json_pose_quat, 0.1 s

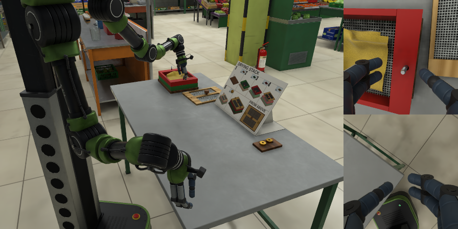R 503 -394 151, 26 0 -97, -33 -94 -9, 22, tips 0 -20 146, 12 19 146, -12 19 147. L 367 791 119, 6 28 -96, 47 -85 -22, 56, tips 0 37 145, 12 -36 147, -12 -36 147. Base. Camera 544 -994 746, -13 88 -46, 99 14 -1
{"right": {"position": [0.503, -0.394, 0.151], "rotation": [0.022, -0.976, 0.172, -0.129], "gripper": 0.022, "thumb": [0.000, -0.020, 0.146], "index": [0.012, 0.019, 0.146], "middle": [-0.012, 0.019, 0.147]}, "left": {"position": [0.367, 0.791, 0.119], "rotation": [0.129, -0.961, -0.237, -0.063], "gripper": 0.056, "thumb": [0.000, 0.037, 0.145], "index": [0.012, -0.036, 0.147], "middle": [-0.012, -0.036, 0.147]}, "base": [0.000, 0.000, 0.000]}

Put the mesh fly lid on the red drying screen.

{"right": {"gripper": 0.023, "index": [0.012, 0.019, 0.147], "middle": [-0.012, 0.020, 0.146]}, "left": {"position": [0.386, 0.757, 0.147], "rotation": [0.117, -0.964, -0.233, -0.057], "gripper": 0.040, "thumb": [0.000, 0.024, 0.143], "index": [0.012, -0.026, 0.146], "middle": [-0.012, -0.026, 0.146]}}
